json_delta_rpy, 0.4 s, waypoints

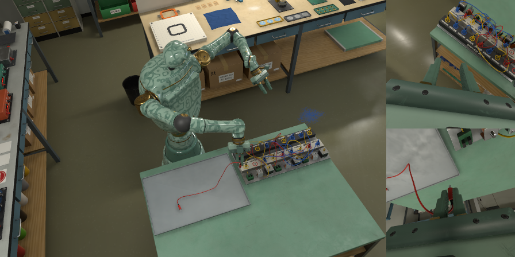R 621 -132 189, 38 -39 -84, 71 70 -1, 11. L 459 387 240, 70 -7 -71, -9 -100 1, 40. Base. Camera 1144 -925 1640, -47 44 -77, 76 65 -9

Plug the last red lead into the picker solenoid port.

{"right": {"position": {"x": 0.2, "y": 0.0, "z": -0.5}, "grip": 0.00}, "left": {"position": {"x": 0.2, "y": -0.2, "z": -0.1}}, "base": {"forward": -1.0, "left": 1.3, "turn_left": 10.5}}
